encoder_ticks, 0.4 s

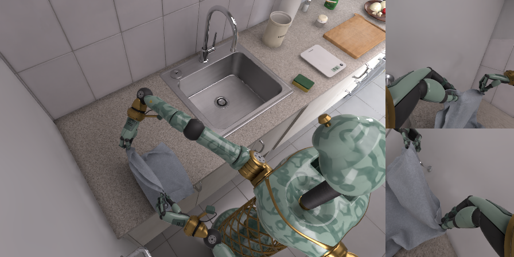R joints 127 52 -72 29 -89 96 78, 370 -525 1059, 29 6 -95, 86 43 29, 0, tips 12 35 106, 19 42 106, 3 41 106. L joints 76 -11 94 79 0 22 -38, 366 -290 1068, -20 -94 -26, -92 27 -27, 0, tips 12 -34 106, 17 -43 106, 3 -42 106. Torso joints 684. Camera 453 -81 1867, -35 -39 -85, -80 60 5
3488,2641,1233,2375,1041,3143,2941,0,12,35,106,19,42,106,3,41,106,2909,1925,3121,2942,2052,2302,1614,0,12,-34,106,17,-43,106,3,-42,106,684

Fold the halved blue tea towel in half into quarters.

3509,2594,1243,2438,1067,3089,3015,0,14,52,100,17,32,102,4,36,103,2940,1914,3148,2894,2146,2307,1668,0,14,-49,100,17,-34,102,4,-37,104,684
